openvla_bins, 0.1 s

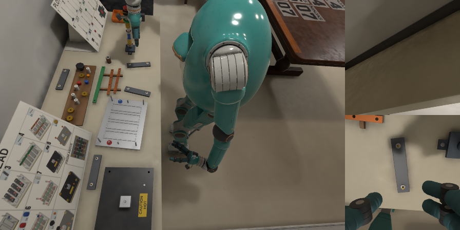R -187 -391 901, -10 51 85, -15 -86 49, 44, tips 0 -31 145, 12 30 147, -12 30 147. L 6 199 968, -92 -39 -7, -10 40 -91, 126, tips 0 75 145, 12 -74 147, -12 -74 147. Base. Camera 1544, 12 -49 -86

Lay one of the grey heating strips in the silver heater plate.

128 133 135 128 127 127 89 128 128 128 128 128 128 128 128 128 128 128 128 128 128 128 255 128 128 128 128 128 128 128 128 128 128 128 128
